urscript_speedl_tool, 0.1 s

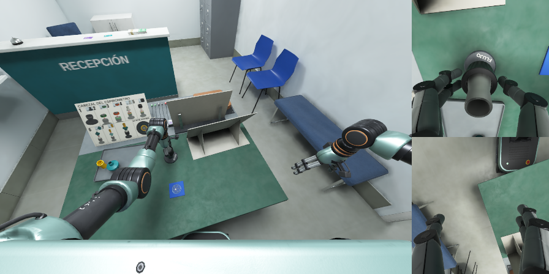R 446 546 253, 0 100 0, -100 0 0, 126, tips 0 -75 146, 12 74 147, -12 74 147. L -234 744 473, -1 100 1, 18 1 -98, 64, tips 0 41 146, 12 -40 147, -12 -39 146. Base. Head 0 52. Camera 834, 0 79 61, 100 0 0

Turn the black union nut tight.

speedl(in_tool([0.000, 0.000, 0.000, 0.00, 0.00, 0.00]), a=5) # right
rq_move(0) # right
set_thumb([0.000, 0.000, 0.000]) # right
set_index([0.000, 0.000, 0.000]) # right
set_middle([0.000, 0.000, 0.000]) # right
speedl(in_tool([0.007, 0.004, 0.003, -0.03, -0.02, -2.11]), a=5) # left
rq_move(126) # left
set_thumb([0.000, 0.000, 0.000]) # left
set_index([0.000, 0.000, 0.000]) # left
set_middle([0.000, 0.000, 0.000]) # left
set_base([0.000, 0.000, 0.00])
set_head([0.00, 0.00])
